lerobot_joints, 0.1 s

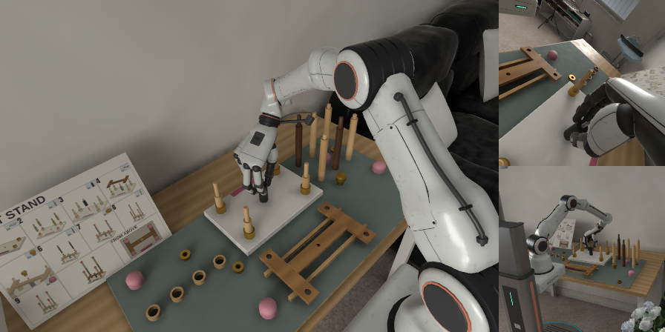R joints 19 47 77 2 97 -162, 621 -83 108, -2 2 -100, -21 98 2, 20, tips 21 44 177, 34 83 179, 9 87 178, -15 61 79, -31 59 72. Torso joints 496. Base. Camera 84 351 781, 62 -45 -65, -65 -76 -9
{"j1.pos": 19.1, "j2.pos": 46.7, "j3.pos": 76.6, "j4.pos": 2.5, "j5.pos": 97.0, "j6.pos": -162.3, "grip.pos": 15, "thumb_x.pos": 20.7, "thumb_y.pos": 43.7, "thumb_z.pos": 176.8, "index_x.pos": 33.5, "index_y.pos": 83.0, "index_z.pos": 178.6, "middle_x.pos": 8.6, "middle_y.pos": 87.0, "middle_z.pos": 177.7, "ring_x.pos": -14.6, "ring_y.pos": 60.7, "ring_z.pos": 79.3, "little_x.pos": -30.9, "little_y.pos": 59.1, "little_z.pos": 72.4, "t1.pos": 495.6, "forward.pos": 0.0, "left.pos": 0.0, "turn_left.pos": 0.0}

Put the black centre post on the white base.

{"j1.pos": 19.7, "j2.pos": 45.5, "j3.pos": 78.7, "j4.pos": 5.3, "j5.pos": 94.1, "j6.pos": -159.1, "grip.pos": 4, "thumb_x.pos": 23.5, "thumb_y.pos": 60.5, "thumb_z.pos": 172.8, "index_x.pos": 31.8, "index_y.pos": 72.7, "index_z.pos": 175.2, "middle_x.pos": 8.3, "middle_y.pos": 81.2, "middle_z.pos": 175.2, "ring_x.pos": -14.2, "ring_y.pos": 60.6, "ring_z.pos": 79.2, "little_x.pos": -30.0, "little_y.pos": 58.8, "little_z.pos": 73.0, "t1.pos": 495.5, "forward.pos": 0.0, "left.pos": 0.1, "turn_left.pos": 0.0}
